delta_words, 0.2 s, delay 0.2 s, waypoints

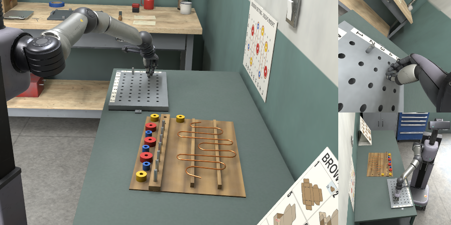R -60 647 1745, 0 100 0, 36 0 93, 5, tips 13 29 105, 20 48 106, 5 47 105, -8 35 50. Base. Camera 689, 2 43 90, 100 -4 0

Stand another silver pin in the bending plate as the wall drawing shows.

R up 15 away 1 ccw 1 open 19t500492500i500510500m500510500r500499504 B500500500
